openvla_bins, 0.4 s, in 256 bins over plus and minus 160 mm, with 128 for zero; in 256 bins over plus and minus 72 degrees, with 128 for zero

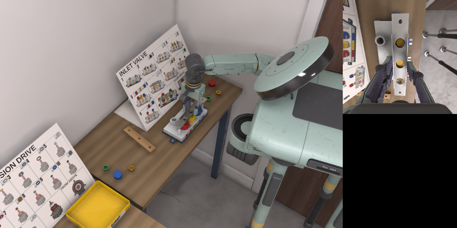R 85 -22 1771, -2 67 75, 82 44 -38, 32. Base. Camera 2178, 2 -66 -75

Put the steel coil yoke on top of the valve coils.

128 130 130 128 128 128 39 128 128 128
